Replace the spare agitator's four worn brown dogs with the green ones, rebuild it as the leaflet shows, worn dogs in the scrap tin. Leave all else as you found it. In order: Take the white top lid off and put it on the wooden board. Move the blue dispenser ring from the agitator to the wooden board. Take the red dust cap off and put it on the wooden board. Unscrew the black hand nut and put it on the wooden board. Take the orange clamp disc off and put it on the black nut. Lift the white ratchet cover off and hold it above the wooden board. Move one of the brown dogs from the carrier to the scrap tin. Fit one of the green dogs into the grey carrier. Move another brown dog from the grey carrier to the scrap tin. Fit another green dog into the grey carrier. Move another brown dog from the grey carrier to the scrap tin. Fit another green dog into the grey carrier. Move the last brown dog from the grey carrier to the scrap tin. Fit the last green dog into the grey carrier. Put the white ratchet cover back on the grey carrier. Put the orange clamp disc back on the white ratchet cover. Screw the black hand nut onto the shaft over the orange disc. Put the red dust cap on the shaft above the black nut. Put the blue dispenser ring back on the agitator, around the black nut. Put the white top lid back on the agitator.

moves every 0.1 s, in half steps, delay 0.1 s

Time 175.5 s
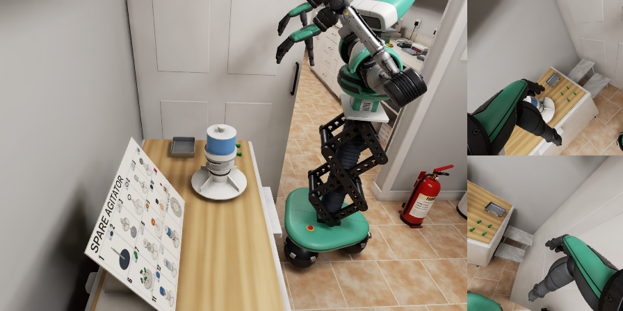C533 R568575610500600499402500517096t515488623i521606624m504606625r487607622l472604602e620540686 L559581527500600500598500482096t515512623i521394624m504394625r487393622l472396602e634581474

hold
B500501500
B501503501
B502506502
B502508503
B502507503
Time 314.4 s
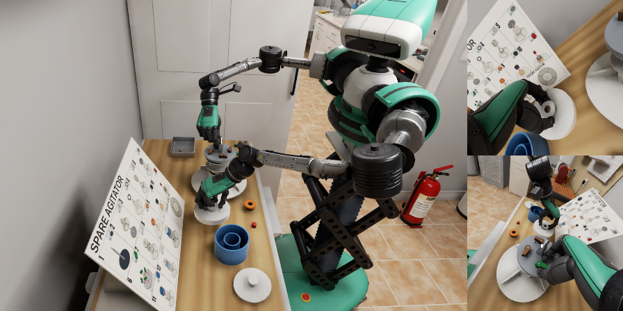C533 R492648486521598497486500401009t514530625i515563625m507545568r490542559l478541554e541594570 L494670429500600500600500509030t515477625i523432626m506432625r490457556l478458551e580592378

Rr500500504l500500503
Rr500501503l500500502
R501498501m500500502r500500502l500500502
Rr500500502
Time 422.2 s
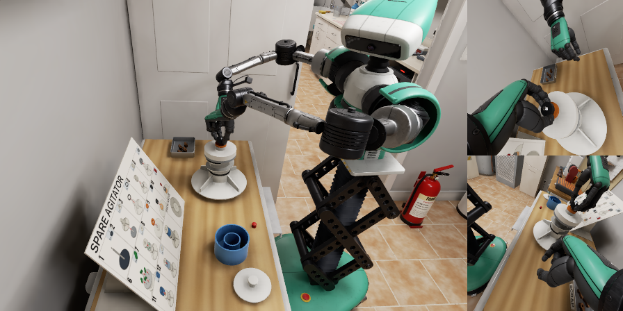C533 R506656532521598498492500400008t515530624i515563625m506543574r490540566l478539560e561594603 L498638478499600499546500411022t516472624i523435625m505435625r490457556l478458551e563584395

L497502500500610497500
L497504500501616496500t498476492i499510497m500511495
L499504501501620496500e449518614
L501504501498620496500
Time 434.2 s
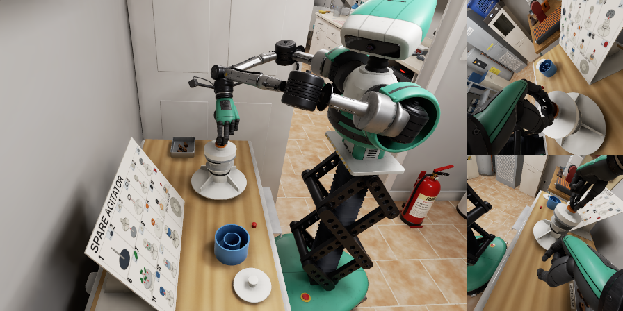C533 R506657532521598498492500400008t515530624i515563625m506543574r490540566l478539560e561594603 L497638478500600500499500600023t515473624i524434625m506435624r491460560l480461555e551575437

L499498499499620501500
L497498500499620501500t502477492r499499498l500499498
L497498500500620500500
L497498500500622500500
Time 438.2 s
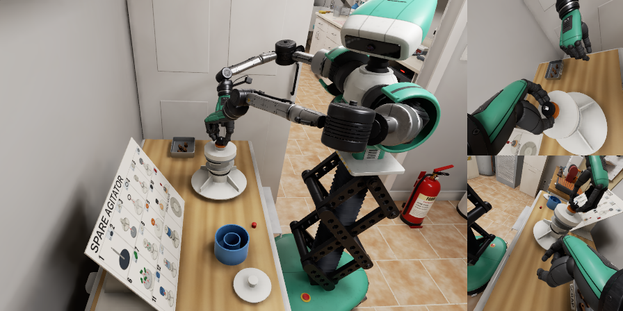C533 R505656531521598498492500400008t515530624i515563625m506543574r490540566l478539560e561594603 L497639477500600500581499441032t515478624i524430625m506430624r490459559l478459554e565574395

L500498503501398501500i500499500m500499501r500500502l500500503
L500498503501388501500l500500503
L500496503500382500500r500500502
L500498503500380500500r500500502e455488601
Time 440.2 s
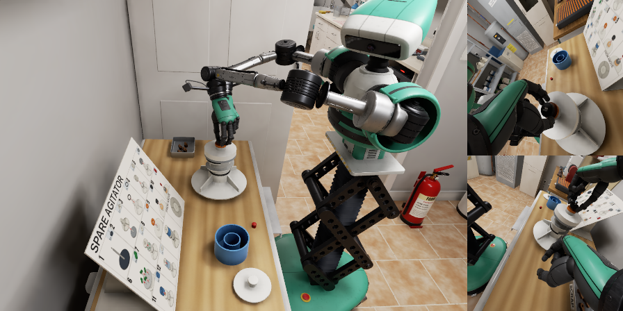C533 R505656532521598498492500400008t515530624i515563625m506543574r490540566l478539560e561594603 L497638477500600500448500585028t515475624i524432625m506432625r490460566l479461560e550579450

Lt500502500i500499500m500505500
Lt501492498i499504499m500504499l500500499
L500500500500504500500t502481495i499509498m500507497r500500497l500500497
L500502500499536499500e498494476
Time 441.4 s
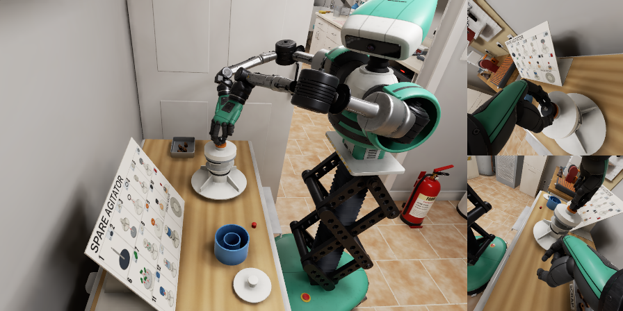C533 R506656532521598498492500400008t515530624i515563625m506543574r490540566l478539560e561594603 L497639478500600500573500569023t514473624i524435625m506434625r491460559l479460554e555570419

L497498500500614500500t504475491l500499498
L499498499500614500500
L497500497500612500500m500510496r499499499e540522417
L496498499501580501500
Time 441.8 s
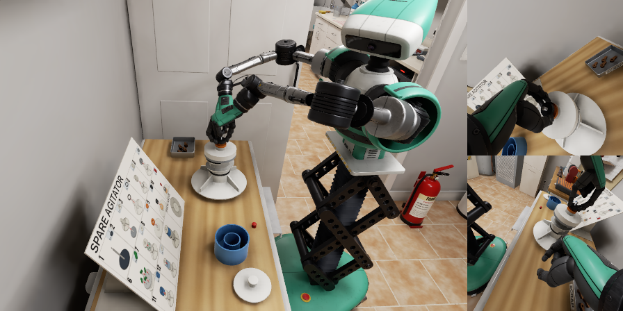C533 R506656531521598498492500400008t515530624i515563625m506543574r490540566l478539560e561594603 L498639478501600499600499496023t517472624i524434625m505435625r491459557l479459552e562572401

Lt498476492i498513496r499499499l500499499
L496498502501508501500
Lt494476492r500498499
hold
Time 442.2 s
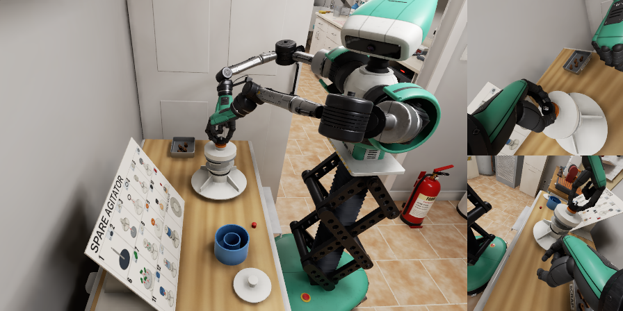C533 R506656531521598498492500400008t515530624i515563625m506543574r490540566l478539560e561594603 L497639477499600500596500471022t521472624i524435625m505436625r490458556l478458551e564573398

L496498502501508499500t493476491
L496498502501528499500
L496498502500540500500t492476491
L497498500500528500500
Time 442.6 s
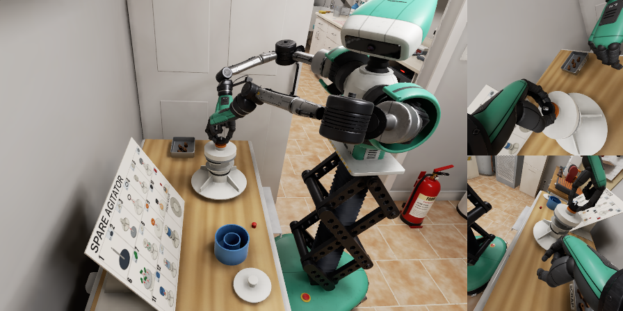C533 R506656531521598498492500400008t515530624i515563625m506543574r490540566l478539560e561594603 L497639478500600500591500459021t521472624i523436625m505436625r490457556l478458551e565574396

Lt491476492i499511497
hold
Lt489476492
L494500497501500499500
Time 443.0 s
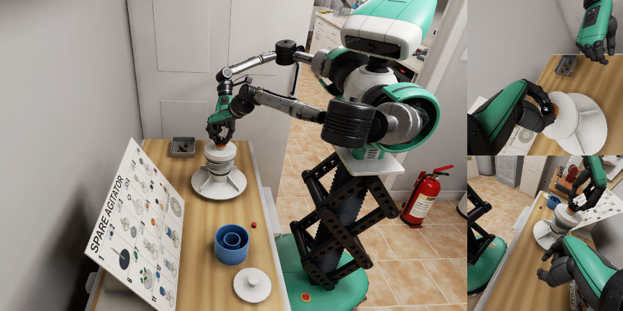C533 R506656532521598498492500400008t515530624i515563625m506543574r490540566l478539560e561594603 L498638478499600500587500451021t520472624i524436625m505436625r490457556l478458551e565575395

L494500497501518499500e501500499
L496500496499540499500t489476491m501509497
L496500496500538500500
Lt488476490m501509496
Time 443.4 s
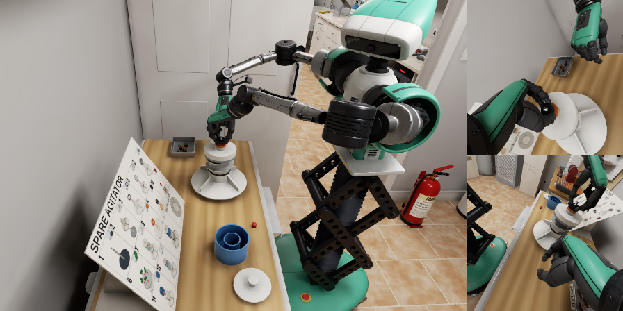C533 R506656532521598498492500400008t515530624i515563625m506543574r490540566l478539560e561594603 L498638478499600499578500437020t520472624i524436625m505436625r490457556l478458551e566576394

hold
L493500496
hold
hold
Lt494486496i499506498m501505498
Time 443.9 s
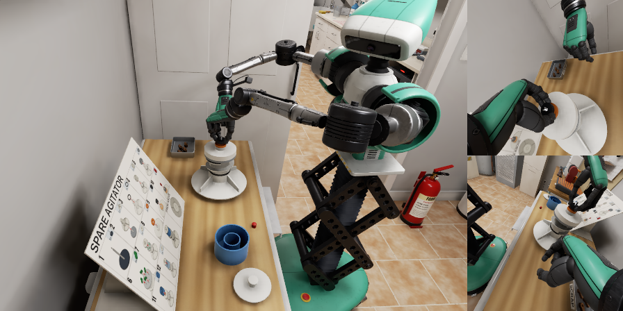C533 R506656532521598498492500400008t515530624i515563625m506543574r490540566l478539560e561594603 L498638478499600500576501435021t520472624i524436625m506436625r490457556l478458551e566577394

Lt498498500i500501500m500501500
Lt500501500i500499500m500499500
L496500496500494497500t499501500i500498500m500498500
L497502497500466497500t498501500i500498500m500497500
L499502499500434497500t498501500i500497500m500497500e488500516
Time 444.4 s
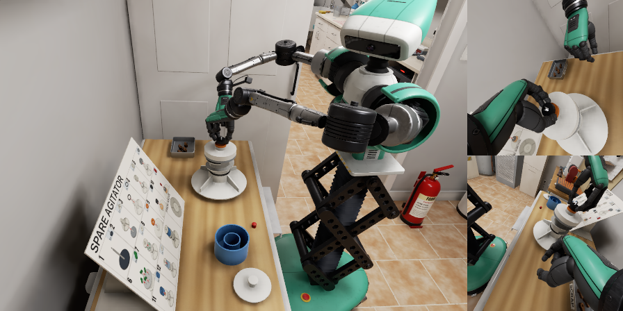C533 R506656531521598498492500400008t515530624i515563625m506543574r490540566l478539560e561594603 L497638478500600500580500441026t522475624i524434625m506434625r490457556l478458551e566576394

L500500500500430500500t496504500i500494500m500496500r500502502l500501502e484518515
L500500500500456500500t495503499m500496500r500501504l500501503
Lt495503499r500502507l501502506
Lt497500500i500499500l500501503
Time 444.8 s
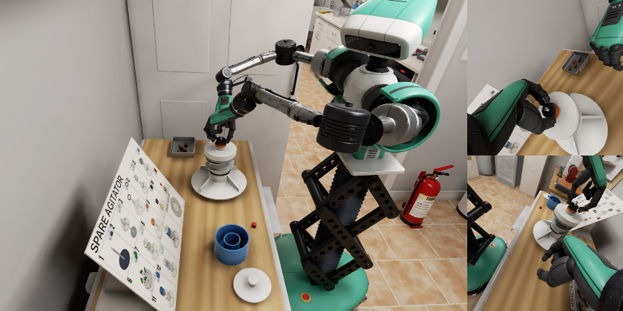C533 R506656532521598498492500400008t515530624i515563625m506543574r490540566l478539560e561594603 L497638478500600500595500469034t516478624i524428625m506429625r490458559l478459554e564578396

L500500500500500500500r500501503
L500500500t500498500i500502500m501501500r500501504l500501504
Lt500493500i500508500m501507500l501501504
Lt500497500i500503500m500502500
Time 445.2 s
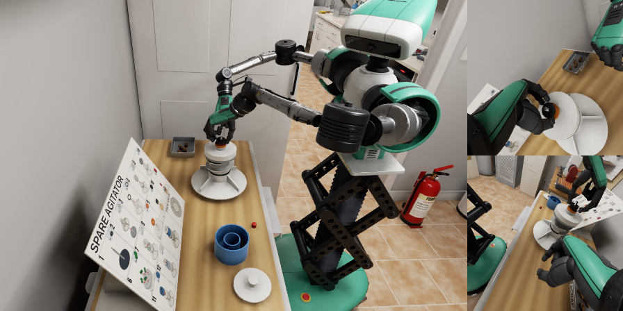C533 R506656531521598498492500400008t515530624i515563625m506543574r490540566l478539560e561594603 L497638478500600500595500469031t515477624i524431625m506431625r490460565l478461558e563578396

Lt500489498i499504499m500503499r500500499l501500500
L500500500t502479494i498506497m499506497r500500497l500500498
Lt503470489i498512496m499511495l501500497
Lt503472490r500500497
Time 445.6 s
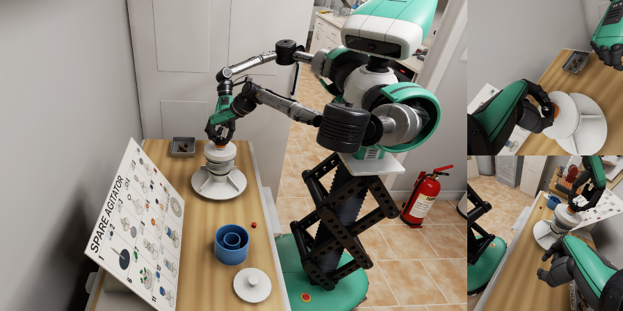C533 R506656531521598498492500400008t515530624i515563625m506543574r490540566l478539560e561594603 L498639478500600500595500469023t515473624i523434624m506435624r490460563l479461557e564578396

Lt503471489i499514496m500511496r500500497l501499497
Lt503472490
Lr500500497l500500498
Lr500499497l500500498
L499498501500510500500
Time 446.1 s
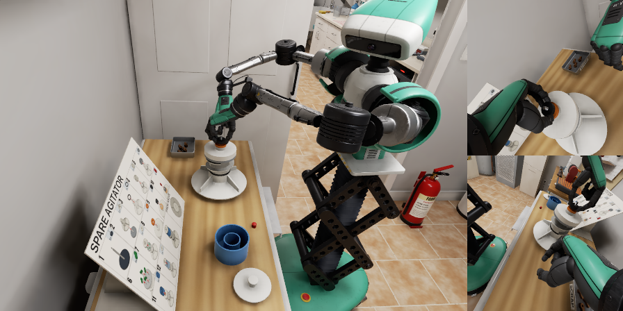C533 R506656531521598498492500400008t515530624i515563625m506543574r490540566l478539560e561594603 L497639477500600500595500469022t515473624i524434624m506436623r490460560l479460554e564578396

L499498501500522500500
L497498500500530500500t502471489r500499498l500499498
L497500503500530500500
L497500503500530500500
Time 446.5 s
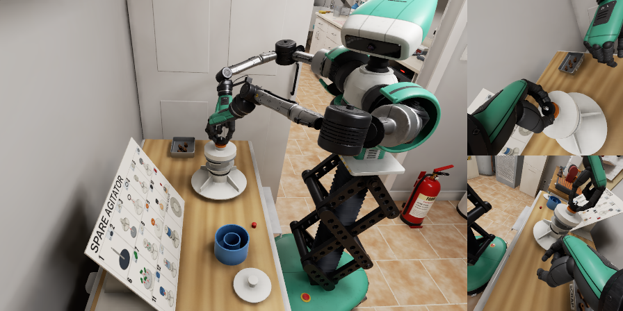C533 R506656531521598498492500400008t515530624i515563625m506543574r490540566l478539560e561594603 L497639477500600500590500456022t518473624i524434625m506437623r490459557l479460552e564579394

L499500504500530500500t498471489m500508497r499499499l500499499
L499498504501522501500
hold
Lt494472489r500499500
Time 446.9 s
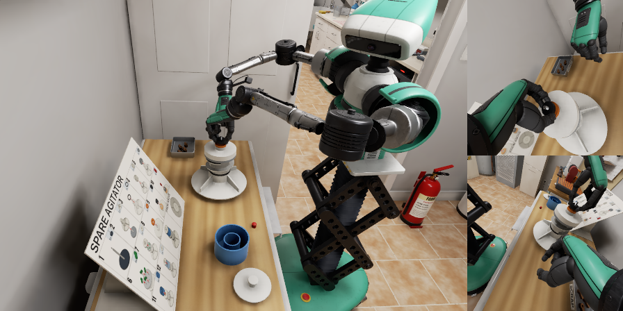C533 R506656531521598498492500400008t515530624i515563625m506543574r490540566l478539560e561594603 L497638477500600500582500443022t521472624i524434625m505437623r490458556l478458551e565581393

hold
hold
L499500504500512500500t493472489
L499500504500520500500
L499500504500518500500t491472489
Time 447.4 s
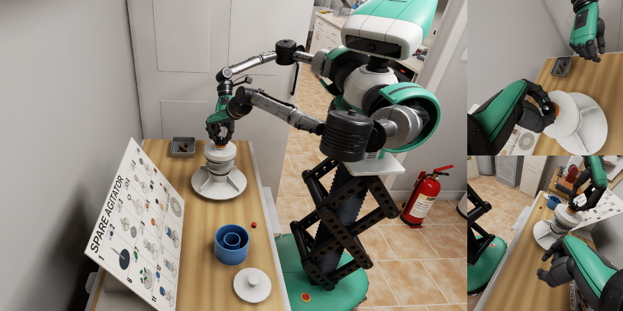C533 R506656531521598498492500400008t515530624i515563625m506543574r490540566l478539560e561594603 L497638477500600500579500439021t521472624i524434625m505437624r490457556l478458551e565582393

hold
hold
hold
L497500500500512500500t490472489i498512496
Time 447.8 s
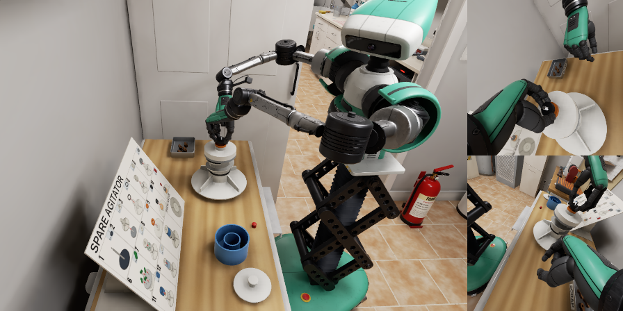C533 R506656531521598498492500400008t515530624i515563625m506543574r490540566l478539560e561594603 L497638478500600500576500435021t520472624i524435624m505436624r490457556l478458551e565582393

L496500499500520500500
L496500499500516500500
Lt489472489
hold
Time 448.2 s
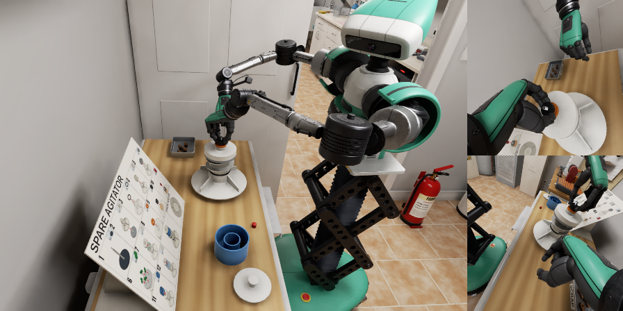C533 R506656532521598498492500400008t515530624i515563625m506543574r490540566l478539560e561594603 L498638478500600500571500429021t520472624i523435624m505436624r490457556l478458551e565583393

Lt487472488m501509496
hold
L496500499500508500500
L494500497500518500500
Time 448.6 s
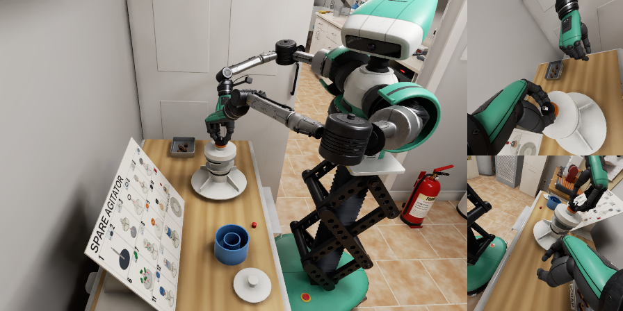C533 R506656532521598498492500400008t515530624i515563625m506543574r490540566l478539560e561594603 L498638478500600500570500429021t519472624i523435624m505436624r490457556l478458551e565583393

L493500496500520500500
hold
hold
hold
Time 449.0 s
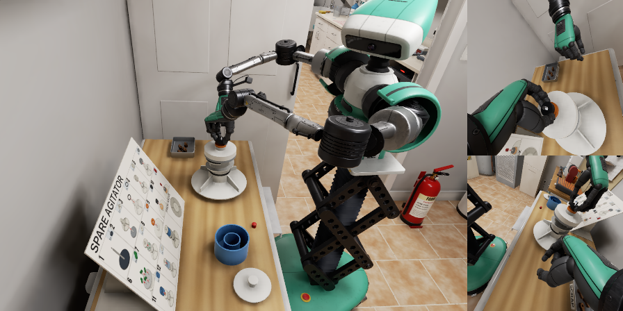C533 R506656532521598498492500400008t515530624i515563625m506543574r490540566l478539560e561594603 L498638478501600500564500423021t519472624i523435624m505436624r490457556l478458551e565585393

Lt494486496i500506499m501505499
Lt501500500i500500501m500501500
Lt500501500i500499500m500499500
Lt498501500i500499500m500498500
Lt497501500i500498500m500497500
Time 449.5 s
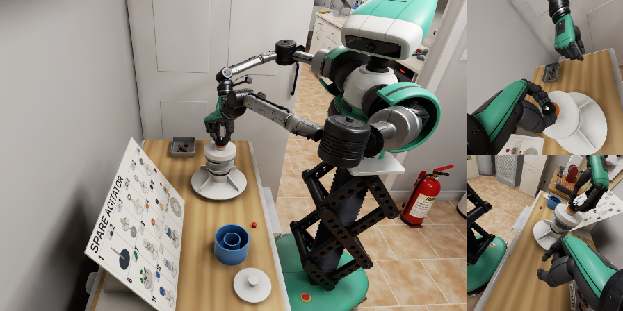C533 R506656532521598498492500400008t515530624i515563625m506543574r490540566l478539560e561594603 L497638478500600500564500423025t522475624i523433625m506435624r490457556l478458551e565585393

Lt497502500i500497500m500497500
Lt495505500i500493500m500495501r500501502l500501503
Lt494506500m500495501r500502506
Lt495504500i500497500m500495501r500501505l501502506
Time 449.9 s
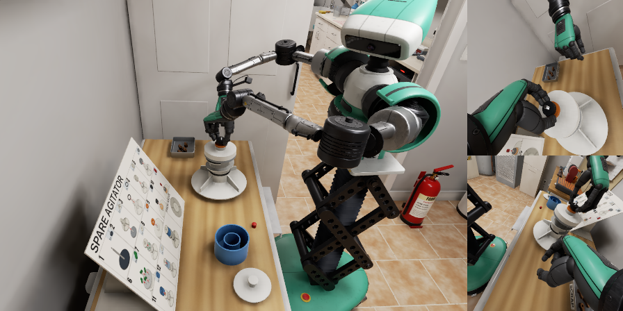C533 R505656531521598498492500400008t515530624i515563625m506543574r490540566l478539560e561594603 L497638477500600500563500423035t517479624i523427625m506430625r490458558l478459553e565585393

Lt498501500r500501503
L501498501m501498500r500500502l500500503
Lr500500502l500500502
L500496500r500500502l500500502
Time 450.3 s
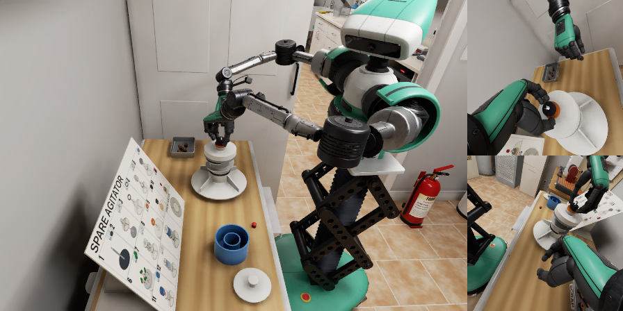C533 R506656532521598498492500400008t515530624i515563625m506543574r490540566l478539560e561594603 L497638477500600500563500423038t515480624i523427625m506427625r490459563l478460557e565585393

L500496500r500500502
L500480500500494500500r500500502e503482500
L503454500500482500500l501500501
L512442484500472500500
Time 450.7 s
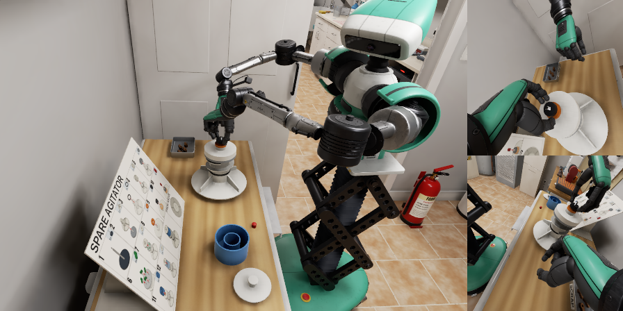C533 R505657531521598498492500400008t515530624i515563625m506543574r490540566l478539560e561594603 L497634477500600500567500426038t515480624i523427625m507427625r490459565l479461559e565582393

L530454454500468500500r500501501
L547474423500468500500
L556488408500470500500
L560504403500470500500e585504432
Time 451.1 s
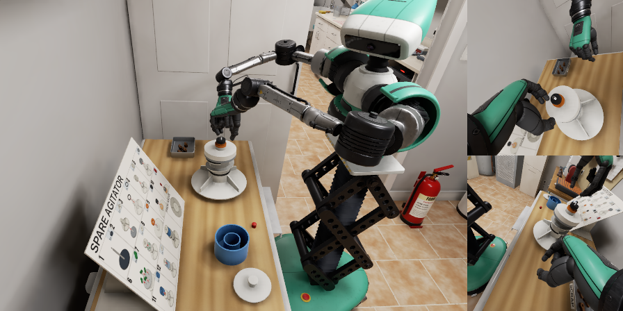C533 R506656531521598498492500400008t515530624i515563625m506543574r490540566l478539560e561594603 L506628462500600500583500444038t515480624i523427625m507426625r490460566l479461559e576579383

L559516405500470500500e587514439
L558534409499470499500e585524448
L554552416499470499500e583530455
L548572425499468499500
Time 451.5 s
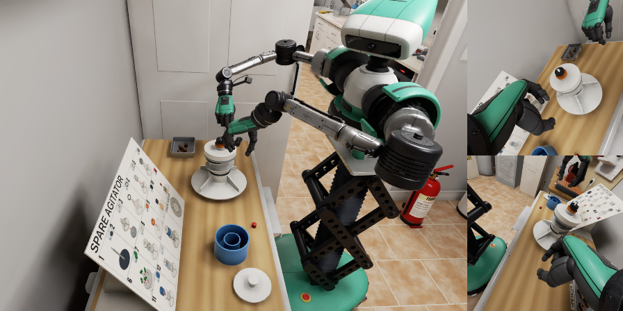C533 R506656532521598498492500400008t515530624i515563625m506543574r490540566l478539560e561593603 L516634447499600500592501461038t515480624i523427625m507426625r490460566l479461559e594583371

L542584435499468499500
L535592442499470499500
L531598449499470499500
L530602454499470499500
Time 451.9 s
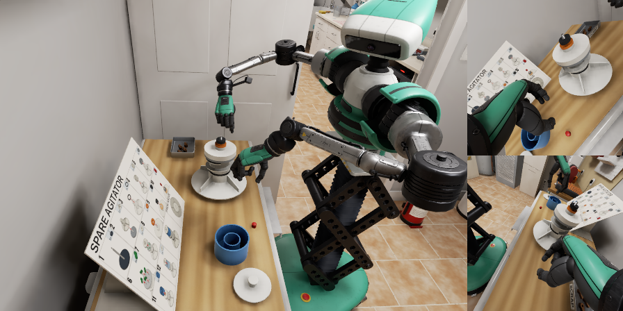C533 R506656531521598498492500400008t515530624i515563625m506543574r490540566l478539560e561594603 L523652435500600500598500482038t515480624i523427625m507426625r490460566l479461559e605590367

L530602457500468500500
L526596464500470500500
L516584474499470501500
L508572486499476501500
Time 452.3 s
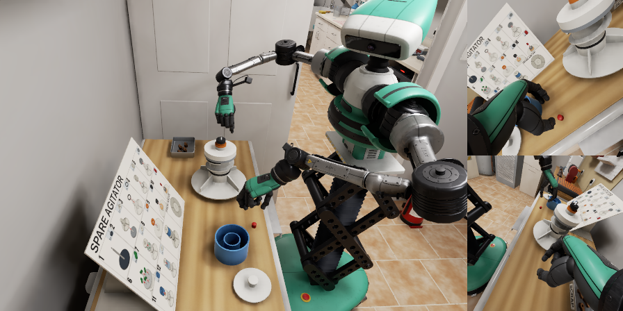C533 R506656531521598498492500400008t515530624i515563625m506543574r490540566l478539560e561594603 L528671427500600500600500503038t515480624i523427625m507426625r490460566l479461559e607595367

L504560493e475508507
L503544497
L500520500
hold
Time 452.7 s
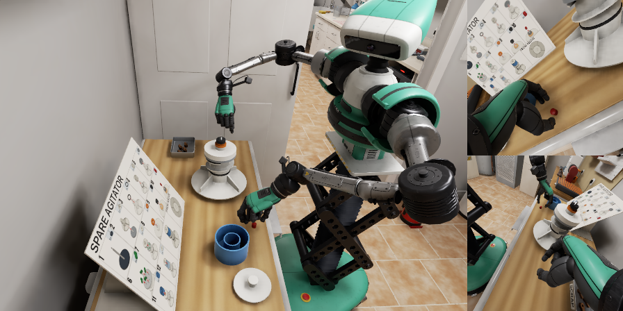C533 R505657532521598498492500400008t515530624i515563625m506543574r490540566l478539560e561594603 L528680426500600500600500509038t515480624i523427625m507426625r490460566l479461559e603597368

hold
hold
L500512500499498499500
L503524500
L503530500
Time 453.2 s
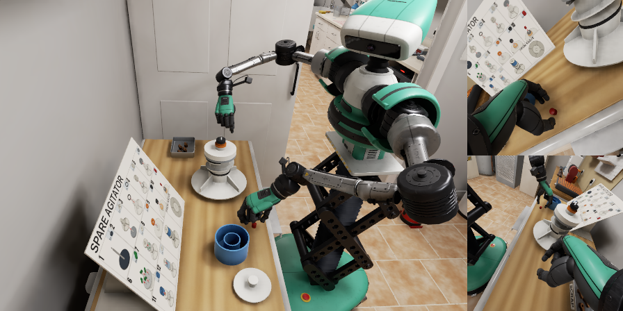C533 R506656532521598498492500400008t515530624i515563625m506543574r490540566l478539560e561594603 L528681426500600500600500510038t515480624i523427625m507426625r490460566l479461559e602597368

L500526500
L500516500
hold
hold
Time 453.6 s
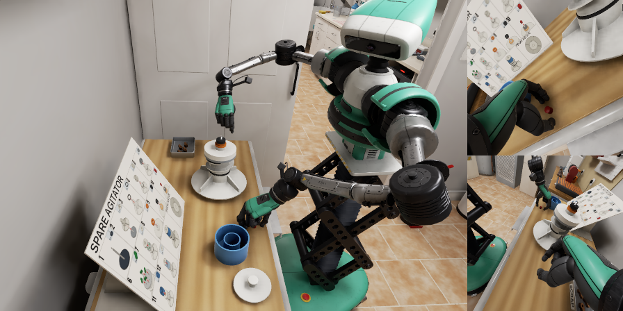C533 R506656532521598498492500400008t515530624i515563625m506543574r490540566l478539560e561594603 L529685427500600500600500509038t515480624i523427625m507426625r490460566l479461559e601598369

hold
L500500500t500496500i500504500m500505500
L500498500
L500496500
Lt500496500i500504500m500505500
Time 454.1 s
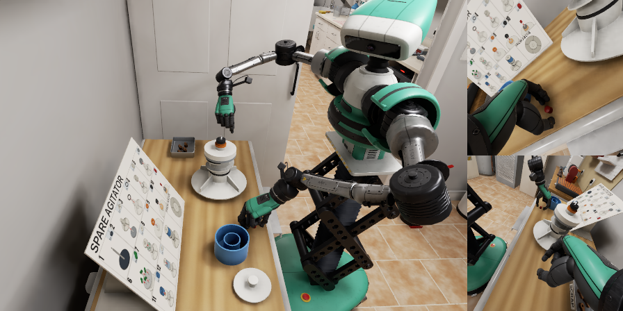C533 R506657531521598498492500400008t515530624i515563625m506543574r490540566l478539560e561594603 L529685427500600500600500510031t515477624i523430625m507431625r490460566l479461559e601598368

Lt500497500i500504500m500505500
Lt500497500i500504500
Lt500496500i500504500m500505500
Lt500496500i500504500m500505500
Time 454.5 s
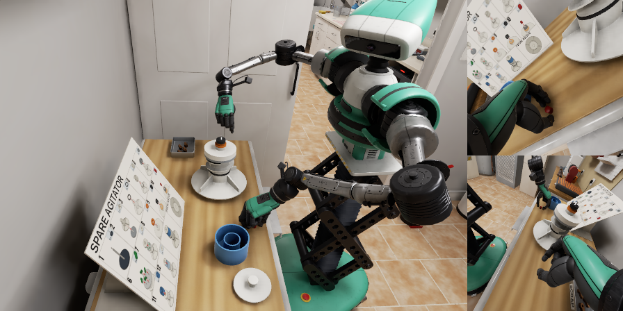C533 R506656531521598498492500400008t515530624i515563625m506543574r490540566l478539560e561594603 L529685427500600499600500510023t515473624i523435625m507436625r490460566l479461559e601598368

Lt500496500i500504500m500505500
Lt500496500i500504500m500505500
Lt500496500i500504500m500505500
Lt500496500i500504500m500505500
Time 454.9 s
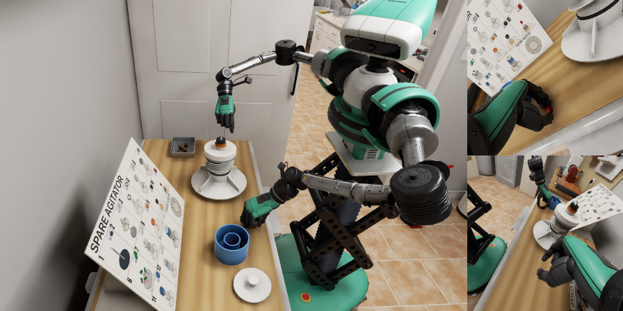C533 R506656531521598498492500400008t515530624i515563625m506543574r490540566l478539560e561594603 L529685427500600500600500510012t515469624i523440625m507443625r490460566l479461559e601598368

Lt500496500i500505500m500505500
Lt500501500i500505500m499500500
L501494499t500498500i500501500m500502500
L501486499t500493498i500501499m499503498r500500499
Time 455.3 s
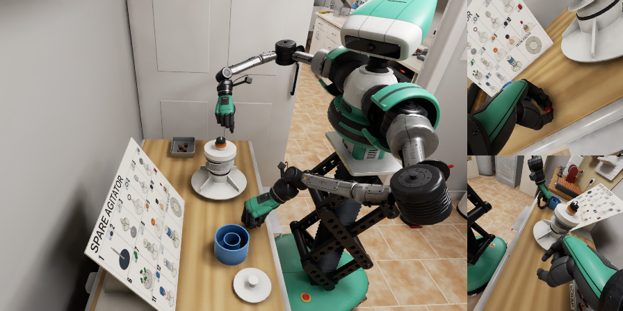C533 R506656532521598498492500400008t515530624i515563625m506543574r490540566l478539560e561594603 L529685427500600500600500510011t515469625i524443626m506444626r490460566l479461559e601598368

L500476500t501490498i500501499m500505498r500500497l500500497
L500470500m500504498
L500466500501500499500i499505499m500504499r500500497
L500464500m500504498r500500497l500500498
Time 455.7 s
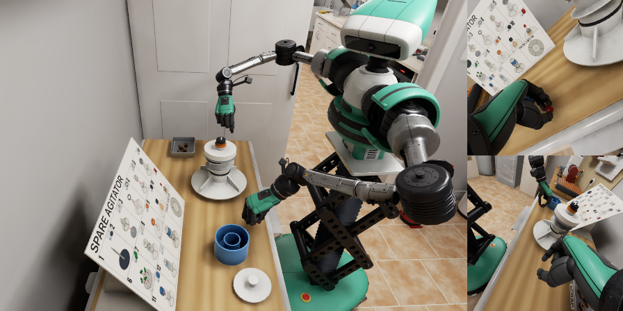C533 R506656531521598498492500400008t515530624i515563625m506543574r490540566l478539560e561594603 L529679426500600500600500509008t516466624i524442626m507445626r490460563l479461557e604597368

L500476500l500500498
Li499505498r500500497l500499498
hold
Lm499503499r500499498l500499498
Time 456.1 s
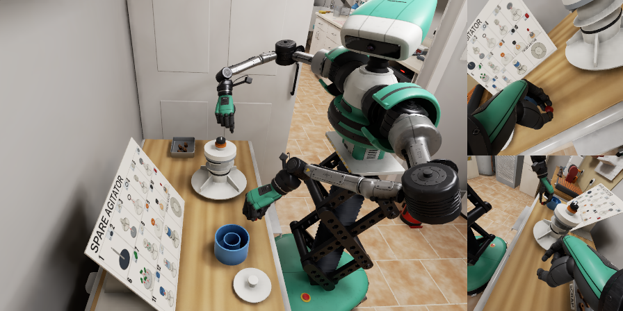C533 R506656531521598498492500400008t515530624i515563625m506543574r490540566l478539560e561594603 L529676426501600500600499510008t515467625i524443626m507446625r490460560l479460554e605596367

hold
L497486506
L492464514r500499499l500499499
L485436525
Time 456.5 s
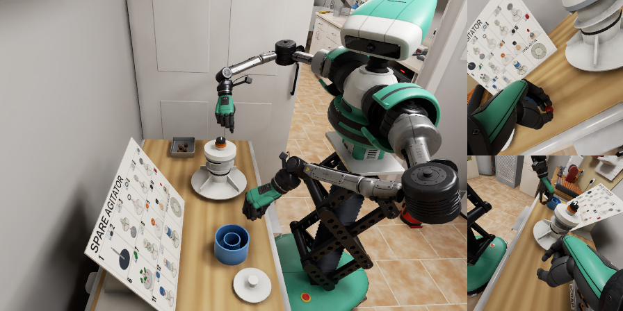C533 R506656531521598498492500400008t515530624i515563625m506543574r490540566l478539560e561594603 L528673428500600500600500509008t515467625i524443625m506446625r490459558l478459553e604596367

L480414533
L474400539e469466507
L474396539t501491498r499499499
L475396542500500500500
